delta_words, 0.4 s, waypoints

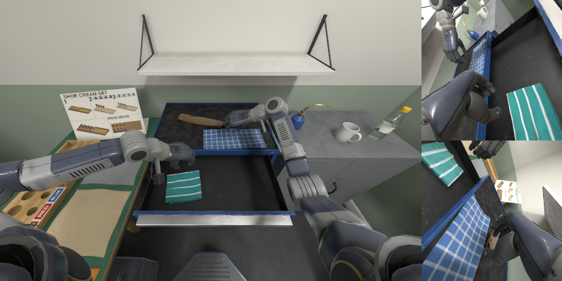R 113 471 543, -12 87 47, -99 -12 -3, 34, tips 15 22 125, 21 71 126, 4 71 126, -13 72 122, -28 74 109. L -112 489 335, -7 98 20, -90 3 -44, 34, tips 15 -22 124, 21 -71 125, 4 -72 125, -12 -72 122, -28 -74 109. Base. Head 0 46. Camera 1519, 0 72 70, 100 0 0

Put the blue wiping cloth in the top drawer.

R right 15 down 30 away 55 tipaway 1 tipright 1t500499500i500500500m500500500r500500500l500500500 L right 50 up 10 away 10 tipaway 5 cw 16 open 1t500500500i500500500m500500501r500500500l500500500 B500500500 E504497
